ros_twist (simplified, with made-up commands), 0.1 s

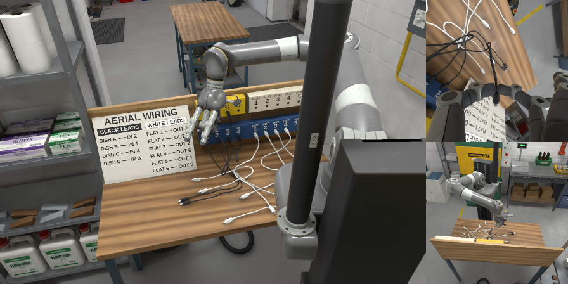R 421 396 259, -29 15 -94, -88 34 33, 0, tips 0 -14 158, 30 116 164, 0 9 161, -30 116 164. Base. Camera -558 301 944, 80 7 -59, 5 -100 -4

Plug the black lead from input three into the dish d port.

twist: {linear: {x: 0.158, y: -0.159, z: -0.009}, angular: {x: 0.47, y: 0.58, z: -1.29}}
gripper: {position: 0.000}
thumb: {thumb_x: 0.000, thumb_y: 0.000, thumb_z: 0.000}
index: {index_x: 0.000, index_y: 0.000, index_z: 0.000}
middle: {middle_x: 0.000, middle_y: 0.000, middle_z: 0.000}
ring: {ring_x: 0.000, ring_y: 0.000, ring_z: 0.000}
cmd_vel: {linear: {x: 0.000, y: 0.000}, angular: {z: 0.00}}
